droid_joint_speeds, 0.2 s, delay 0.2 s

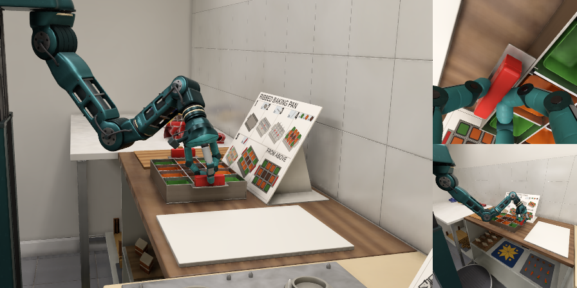R joints 40 34 96 -24 -94 -134, 466 -357 77, 22 -2 -98, 2 100 -2, 8, tips 0 -26 152, 5 3 146, -5 3 146. Torso joints 644. Base. Camera 126 -1601 424, 27 94 -20, 96 -27 2

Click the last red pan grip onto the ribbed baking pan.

[0.00, 0.04, 0.11, 0.00, -0.12, -0.06, 0.68, 0.000, 0.000, 0.000, 0.000, 0.000, 0.000, 0.000, 0.000, 0.000, 0.002, 0.000, 0.000, 0.00]
